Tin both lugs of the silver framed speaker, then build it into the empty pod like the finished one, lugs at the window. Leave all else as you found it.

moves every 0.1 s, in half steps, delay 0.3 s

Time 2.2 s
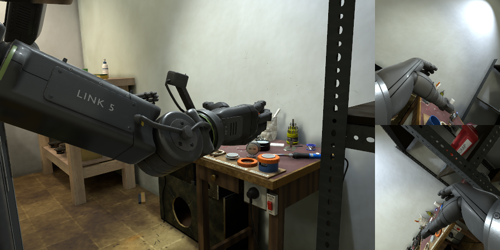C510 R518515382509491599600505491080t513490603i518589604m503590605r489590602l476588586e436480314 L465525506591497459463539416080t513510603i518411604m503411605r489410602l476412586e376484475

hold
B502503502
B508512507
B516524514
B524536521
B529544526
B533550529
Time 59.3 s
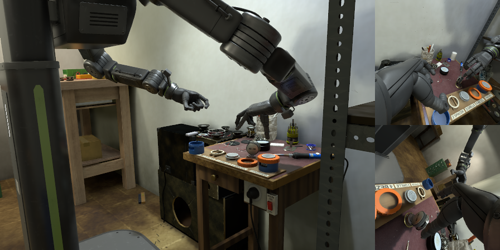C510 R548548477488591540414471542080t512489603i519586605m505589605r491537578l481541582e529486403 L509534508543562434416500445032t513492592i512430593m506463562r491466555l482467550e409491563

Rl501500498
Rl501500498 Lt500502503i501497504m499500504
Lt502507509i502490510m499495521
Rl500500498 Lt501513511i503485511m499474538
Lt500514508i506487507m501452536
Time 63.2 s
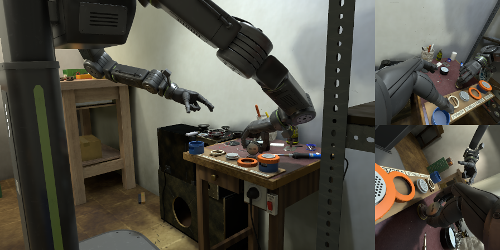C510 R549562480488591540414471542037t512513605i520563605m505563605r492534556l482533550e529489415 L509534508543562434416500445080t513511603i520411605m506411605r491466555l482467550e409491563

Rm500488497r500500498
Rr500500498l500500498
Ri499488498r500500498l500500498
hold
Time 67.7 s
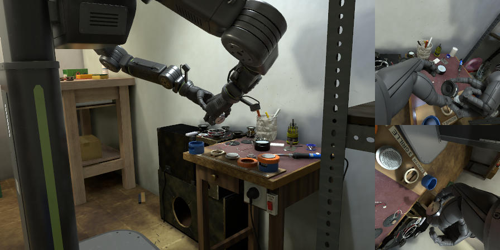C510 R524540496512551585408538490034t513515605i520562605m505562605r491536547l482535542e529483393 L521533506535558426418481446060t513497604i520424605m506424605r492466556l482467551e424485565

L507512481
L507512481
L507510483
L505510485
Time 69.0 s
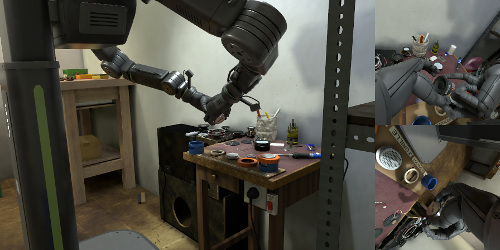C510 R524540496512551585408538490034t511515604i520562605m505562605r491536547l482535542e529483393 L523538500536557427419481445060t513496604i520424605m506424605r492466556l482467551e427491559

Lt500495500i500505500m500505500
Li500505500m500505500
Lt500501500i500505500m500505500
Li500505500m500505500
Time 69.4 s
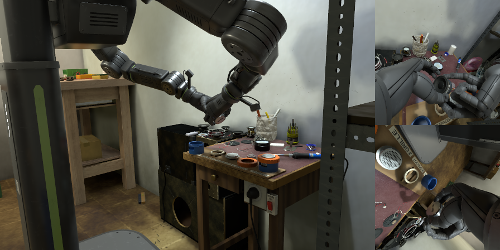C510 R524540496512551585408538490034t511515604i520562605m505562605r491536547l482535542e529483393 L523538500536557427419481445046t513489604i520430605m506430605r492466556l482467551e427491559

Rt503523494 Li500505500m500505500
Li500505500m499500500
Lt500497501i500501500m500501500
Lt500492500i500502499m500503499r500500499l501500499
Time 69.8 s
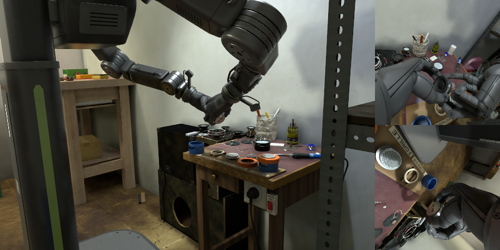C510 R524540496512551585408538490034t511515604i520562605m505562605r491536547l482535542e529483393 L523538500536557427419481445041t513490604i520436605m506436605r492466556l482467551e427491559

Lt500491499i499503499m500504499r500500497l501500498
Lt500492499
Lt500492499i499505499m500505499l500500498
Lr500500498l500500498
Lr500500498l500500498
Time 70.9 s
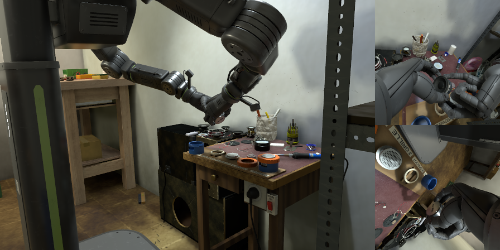C510 R524540496512551585408538490035t512515604i520563605m505562605r491536547l482535542e529483393 L523538500536557427419481445038t513488604i520437605m505437605r492466550l482467546e427491559

Rt501498500i500502500m500502500 Lt500490499i500505499
Rt501495500i500505500m500506500r500499501l500500501 Lr500499499l500499499
Rt501494500i500506500m500507500r500498503l501498502
Ri500505500r500499505l500499503
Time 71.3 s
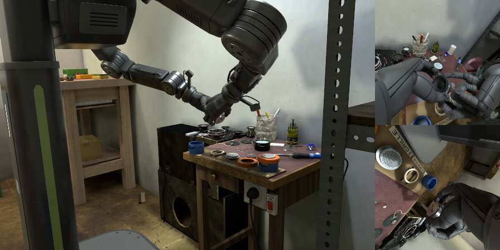C510 R524540496512551585408538490039t512512604i520565605m505564605r491536547l482535542e529483393 L523538500536557427419481445037t513488604i520438605m505438605r492466548l482466544e427491559

Rt500498500l501498503
Rr500500502l500499504 L497498500
R497500497r500500502 L495494504
R500502494l500500502 L494492508
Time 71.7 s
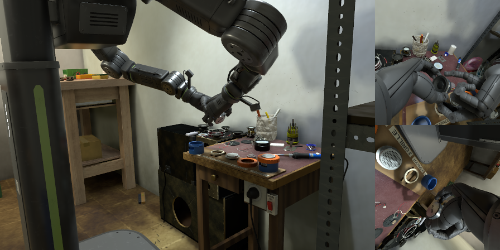C510 R524540496512551585408538490051t512507604i520571605m505571605r491534551l482534545e529483393 L523538500536557427419481445036t512488604i520439605m505438605r492465548l482465543e427491559

R501502489r500500502 L492488515503500500500
R501500483l501500501 L489486518506500500500t502490499i499504500r499499499
R499494474r500500502l501500501 L485488516513504502500
R497488466 L480492507520510504500t502489499i499505500m500505499e507470520
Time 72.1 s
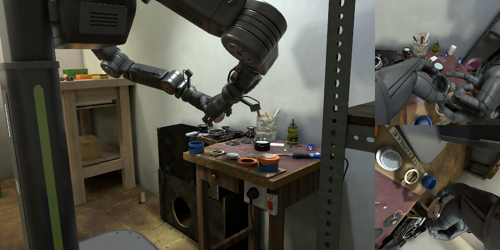C510 R524541495512551585408538490052t512506604i520571605m505572605r491534553l482532548e529483393 L523537501536557427419481445036t512488604i520439605m505438605r492465548l482465543e427491559

R497486460497506505500l500500501 L476502500531516505500e519468518
R498488459495514512500t500498500i500503500m500503500 L473508494541520507500i500506499
R501494465493526525500 L471514488548522509500
R503500473489534533500i500503500 L471514485552524510500
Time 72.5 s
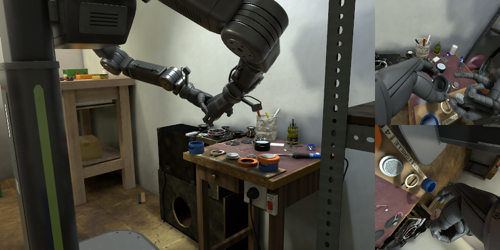C510 R524540491513551585408538491052t512506604i520571605m505572605r491534555l482532549e528481390 L520536503533564431417484446036t513487605i520438606m505438605r491464547l482465543e426488562

R506506479487542543500 L470516484552524510500
R508510485484546546500 L470516484552524510500e546478494
R508514485484548549500 L467518484552524510500
R508514488484550549500 L469518482552524510500
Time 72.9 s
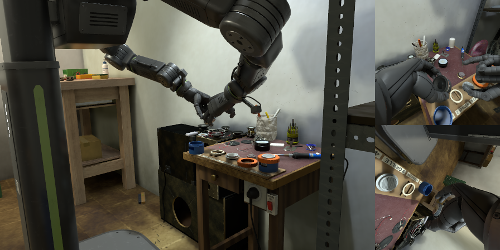C510 R525539485517558580403524504057t512505604i520574605m505574605r491534555l482532550e527479384 L515539502521583448411494454036t513488605i520439606m505439605r491464547l482465543e430483564

R509514486484550549500 L469520482550524512500
R509512486484550549500 L470520484549524510500
R509512486486550547500 L474522486542520508500
R509512486486550547500 L479524489534516508500e536502477
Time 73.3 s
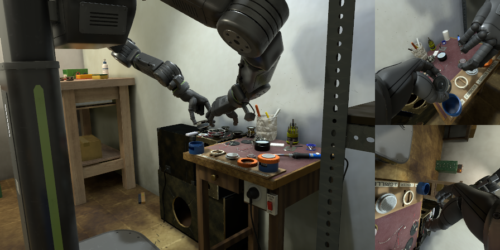C510 R527542482520570568405497531057t512505604i520575605m505574605r491534555l482532550e525479382 L510543500510596473406501466036t513488605i520439605m505439605r491464547l482465543e438480562

R511512488486548547500 L486528493521510506500e525504480
R512514487484548549500 L492530497513506502500
R512514487484548549500 L496528498
R509514486483550547500 L497522500
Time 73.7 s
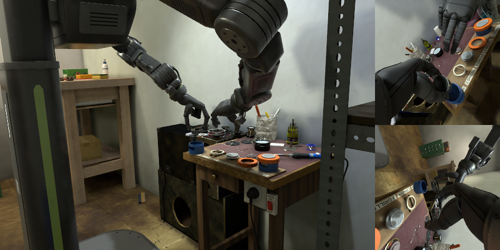C510 R529545479516581556423475559057t512505604i520575605m505574605r491534555l482532550e524479380 L505547498504600496403503478036t514488605i520439605m505439605r491464547l482465543e444481558

R509514486484548546500 L497512500
R511512488486546544500
R509512489488540537500
R508510491490532530500
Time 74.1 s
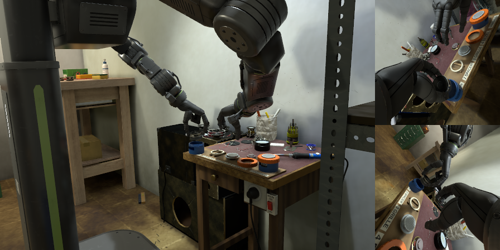C510 R531548476504590543457463582057t512505604i520575605m505574605r491534555l482532550e524478379 L505552498503600500402503480036t514488605i520439605m505439605r491464547l482465543e446483556

R505506493493520519500
hold
hold
hold
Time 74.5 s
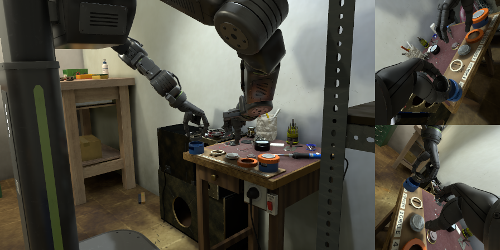C510 R532550474495593537481462591057t512505604i520575605m505574605r491534555l482532550e524477378 L505553498503600500402503480036t514488605i520439605m505439605r491464547l482465543e446483556

L498500501500500506500
L500502500499500508500
L501506502498502513500
L503508500498502515500
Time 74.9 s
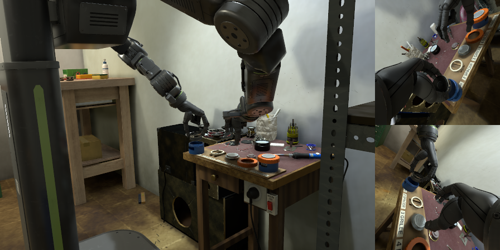C510 R532550474493593537484463591057t512505604i520575605m505574605r491534555l482532550e524477378 L505553498503600500402503480036t514488605i520439605m505439605r491464547l482465543e446483556

L501510502498502515500
L500508500
L500510500500500506500
L500510500500500503500
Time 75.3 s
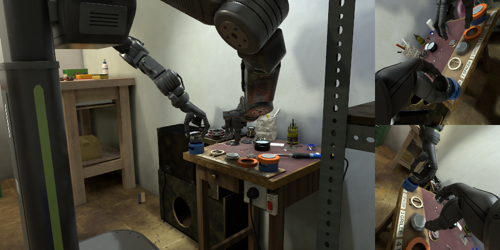C510 R532550474493593537484463591057t512505604i520575605m505574605r491534555l482532550e524477378 L505554498495600499402495480036t514488605i520439605m505439605r491464547l482465543e447482555

L497512500
L497510500
L497508500
L498506501
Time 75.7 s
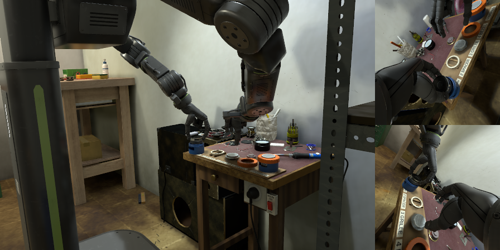C510 R532550474493593537484463591057t512505604i520575605m505574605r491534555l482532550e524477378 L505556498491600499402491481036t514488605i520439605m505439605r491464547l482465543e448482555

hold
hold
hold
Lt500491499i499504499m500503499
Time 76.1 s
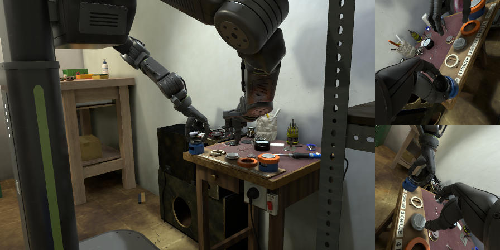C510 R532550474493593537484463591057t512505604i520575605m505574605r491534555l482532550e524477378 L505558498491600498402491481036t514488605i520439605m505439605r491464547l482465543e448483554

Lt500497500i500501500m500501500
Lt500501500i500499500m500499500
L499500498t500501500i500499500m500499500
Lt500502500i500498500m500498500
Lt500502500i500498500m500497500
Lt500505500i500493500m500492500r500501501l500500501
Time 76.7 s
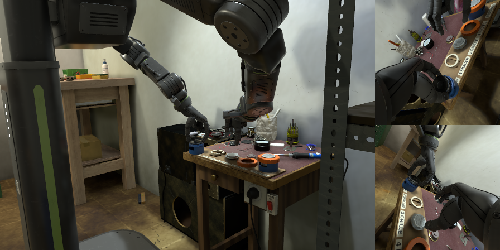C510 R532550474493593537484463591057t512505604i520575605m505574605r491534555l482532550e524477378 L505558498491600498402491481038t513489605i520438606m505438606r491464547l482465543e448483554

Lt500503500i500493500m500491500l500500502
Lt499501500m500494500r500502505l500501503
Lt499499500m500499500r500501504l501502505
L498496501
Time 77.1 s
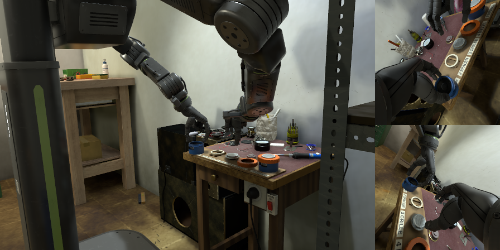C510 R532550474493593537484463591057t512505604i520575605m505574605r491534555l482532550e524477378 L505558498491600499402491481044t513491605i520434606m505434605r491464547l481465543e448483554

L497492503r500500502l500500502
L495486504m500501500l500500501e502488509
L492478507496498498500r500500502l500500501e495486515
L491474511490496495500t500503500i499497500m500497500l501501502e483486523
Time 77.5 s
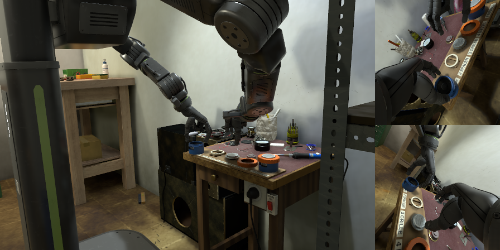C510 R532550474493593537484463591057t512505604i520575605m505574605r491534555l482532550e524477378 L505558498491600498402491481050t513492605i520430606m505429605r491466552l482467548e448483554

L486478520478490487500t500509500i499491500m500491500r500500502l501500501e454496535
L480484531467482481500t500514500i500486500m500486500l501500501e425504545
L473490542454474471500i500490500m500488500e391516548
L469494546444470467500t500506499i500494499e367524542
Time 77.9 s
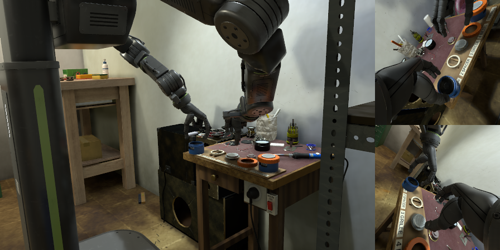C510 R532550474493593537484463591057t512505604i520575605m505574605r491534555l482532550e524477378 L505555499492600496402491480051t512492605i520429606m505429605r491466554l482467549e447481556

R495500504499500498500 L467500550439468463500e352530529
R491502508496498498500t500503500i500496500m500497500 L467504550437468462500i500499500e351536509
R486506518489496496500t500504500i500498500m500498500 L470510545441468464500
R481512524483494496500t501512499i500494500m500495499r500500498l500501499 L475518535444470467500
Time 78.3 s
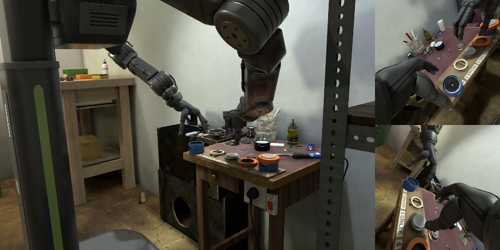C510 R532550474493593537484463591057t512505604i520575605m505574605r491534555l482532550e524477378 L502552504508596473405499469078t512506605i520415606m505415606r491466555l482467550e431483564

R475518532479494494500t500502500i500498500m500499500r500499500l500501500 L483532520450474470500
R472520538476494494500t500498500m500499500 L492542507455476473500
R468520542475492496500i500501500r500500501l501500501 L502550493459478475500
R468520539473492494500 L504554489465480478500
